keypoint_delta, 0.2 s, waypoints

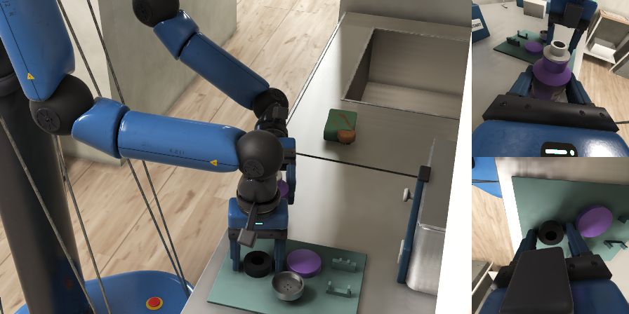R 31 777 775, 0 100 0, 100 0 -3, 62. L 61 754 923, -3 31 -95, -100 0 3, 63. Base. Camera 799, 0 58 81, 100 1 0

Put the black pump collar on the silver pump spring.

R500500499538500501463500502 L501502500504498499493498499 B500500500
